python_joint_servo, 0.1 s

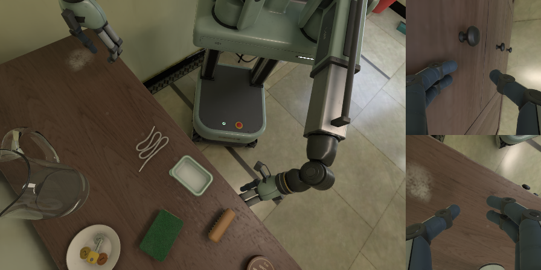R joints 50 110 85 1 -110 -125, 356 -529 335, 0 2 -100, 26 97 2, 36, tips 0 -27 146, 12 26 146, -12 26 146. L joints -12 82 176 31 -67 -45, 665 -86 120, 16 -53 -83, -61 61 -50, 48, tips 0 32 146, 12 -30 147, -12 -37 147. Torso joints 477. Camera 726 -295 759, -37 10 -92, -7 99 14
right.servo_j([0.872, 1.912, 0.085, 0.017, -1.928, -2.174])
right.gripper.move(0.036)
right.move_thumb(0.000, -0.027, 0.146)
right.move_index(0.012, 0.026, 0.146)
right.move_middle(-0.012, 0.026, 0.146)
left.servo_j([-0.218, 1.424, 0.176, 0.549, -1.170, -0.787])
left.gripper.move(0.048)
left.move_thumb(0.000, 0.032, 0.146)
left.move_index(0.012, -0.030, 0.147)
left.move_middle(-0.012, -0.037, 0.147)
torso.move(0.477)

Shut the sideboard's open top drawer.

right.move_thumb(0.000, -0.027, 0.145)
right.move_middle(-0.012, 0.026, 0.147)
left.servo_j([-0.182, 1.442, 0.145, 0.551, -1.207, -0.813])
left.gripper.move(0.064)
left.move_thumb(0.000, 0.034, 0.145)
left.move_index(0.012, -0.033, 0.147)
left.move_middle(-0.012, -0.063, 0.143)
